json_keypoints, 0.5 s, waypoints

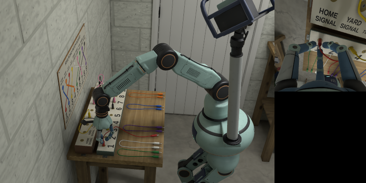R 537 247 75, -2 4 -100, -26 -96 -3, 18, tips 0 -21 146, 13 8 146, -13 7 146. Base. Camera 269 1469 1239, 7 -82 -57, -100 -9 2
{"arm": {"points": [538.5, 242.3, 194.9, 541.4, 264.8, 75.6, 531.6, 228.5, 74.5], "thumb": [0.0, -21.0, 145.6], "index": [12.9, 8.0, 146.1], "middle": [-12.7, 6.5, 146.4]}, "base": [0.0, 0.0, 0.000]}

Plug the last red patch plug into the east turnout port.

{"arm": {"points": [538.5, 242.3, 194.6, 542.9, 270.4, 75.5, 530.0, 222.8, 74.0], "thumb": [0.0, -38.5, 146.5], "index": [13.4, 8.4, 146.0], "middle": [-13.4, 7.1, 146.8]}}
